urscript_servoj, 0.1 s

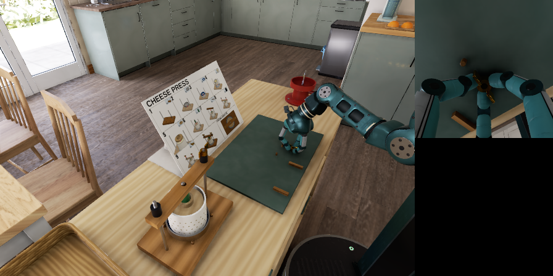R joints 64 0 98 32 -74 125, 281 -282 26, -1 0 -100, -98 20 1, 14, tips 0 -16 151, 14 8 152, -12 7 151. Torso joints 743. Base. Camera 542 436 626, 7 -79 -61, -100 -7 -3
servoj([1.1108, 0.0027, 1.7026, 0.5544, -1.2848, 2.1867])
rq_move(231)
set_thumb([0.000, -0.016, 0.151])
set_index([0.014, 0.008, 0.152])
set_middle([-0.012, 0.007, 0.151])
set_torso([0.743])
set_base([0.000, 0.000, 0.0000])

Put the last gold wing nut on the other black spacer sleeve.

servoj([1.1111, 0.0029, 1.7170, 0.5526, -1.2971, 2.1944])
rq_move(254)
set_thumb([0.000, -0.004, 0.145])
set_index([-0.003, -0.002, 0.142])
set_middle([0.001, -0.001, 0.143])
set_base([0.000, 0.000, -0.0003])
